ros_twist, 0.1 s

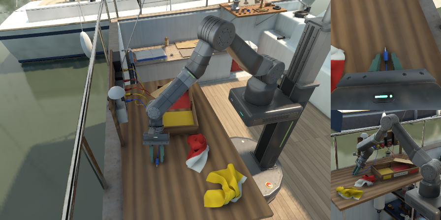R 662 259 16, 11 52 -85, 98 -20 0, 32. Base. Camera 674 789 765, -9 -74 -66, -98 17 -5

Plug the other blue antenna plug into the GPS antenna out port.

twist: {linear: {x: 0.000, y: 0.000, z: 0.000}, angular: {x: 0.00, y: 0.00, z: 0.00}}
gripper: {position: 0.000}
cmd_vel: {linear: {x: 0.000, y: 0.000}, angular: {z: 0.00}}
